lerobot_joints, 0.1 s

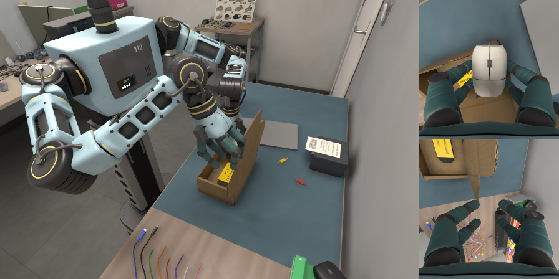R joints 73 31 -56 102 60 -104 51, 542 -115 1071, 38 4 -93, 92 10 38, 30, tips 19 -23 131, 19 23 131, -19 24 131, -19 -23 131. L joints 60 34 -70 107 67 -99 -37, 429 98 905, -1 0 -100, 25 97 0, 46, tips 19 32 131, 19 -31 131, -19 -32 131, -19 32 131. Torso joints 712. Base. Camera 727 -430 1467, -44 60 -67, 83 55 -6
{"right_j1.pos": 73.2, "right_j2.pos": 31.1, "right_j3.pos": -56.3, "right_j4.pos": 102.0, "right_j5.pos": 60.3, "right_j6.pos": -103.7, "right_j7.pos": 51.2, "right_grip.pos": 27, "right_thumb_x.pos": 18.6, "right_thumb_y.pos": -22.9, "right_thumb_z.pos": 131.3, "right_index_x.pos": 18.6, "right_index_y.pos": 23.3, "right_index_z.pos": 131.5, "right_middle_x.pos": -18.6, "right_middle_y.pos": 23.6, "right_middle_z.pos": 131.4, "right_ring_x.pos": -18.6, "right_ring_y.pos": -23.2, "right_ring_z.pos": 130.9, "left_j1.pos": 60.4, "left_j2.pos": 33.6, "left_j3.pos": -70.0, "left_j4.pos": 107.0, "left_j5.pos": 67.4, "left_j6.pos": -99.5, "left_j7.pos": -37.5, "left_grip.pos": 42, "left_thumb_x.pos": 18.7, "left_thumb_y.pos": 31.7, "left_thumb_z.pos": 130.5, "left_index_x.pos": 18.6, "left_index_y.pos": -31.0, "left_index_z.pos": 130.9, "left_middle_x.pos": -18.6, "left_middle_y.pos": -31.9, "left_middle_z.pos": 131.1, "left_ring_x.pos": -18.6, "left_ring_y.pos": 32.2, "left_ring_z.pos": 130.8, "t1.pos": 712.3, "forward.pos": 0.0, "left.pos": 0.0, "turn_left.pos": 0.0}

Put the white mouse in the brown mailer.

{"right_j1.pos": 73.2, "right_j2.pos": 31.2, "right_j3.pos": -56.3, "right_j4.pos": 102.0, "right_j5.pos": 60.3, "right_j6.pos": -103.7, "right_j7.pos": 51.2, "right_grip.pos": 27, "right_thumb_x.pos": 18.6, "right_thumb_y.pos": -22.9, "right_thumb_z.pos": 131.6, "right_index_x.pos": 18.6, "right_index_y.pos": 23.0, "right_index_z.pos": 131.4, "right_middle_x.pos": -18.6, "right_middle_y.pos": 23.2, "right_middle_z.pos": 131.3, "right_ring_x.pos": -18.6, "right_ring_y.pos": -23.5, "right_ring_z.pos": 131.0, "left_j1.pos": 61.4, "left_j2.pos": 24.1, "left_j3.pos": -70.0, "left_j4.pos": 98.3, "left_j5.pos": 64.8, "left_j6.pos": -100.1, "left_j7.pos": -25.4, "left_grip.pos": 28, "left_thumb_x.pos": 18.7, "left_thumb_y.pos": 23.9, "left_thumb_z.pos": 128.9, "left_index_x.pos": 18.6, "left_index_y.pos": -17.4, "left_index_z.pos": 128.3, "left_middle_x.pos": -18.6, "left_middle_y.pos": -17.6, "left_middle_z.pos": 128.3, "left_ring_x.pos": -18.6, "left_ring_y.pos": 18.1, "left_ring_z.pos": 128.1, "t1.pos": 712.3, "forward.pos": -0.2, "left.pos": -0.2, "turn_left.pos": 0.0}
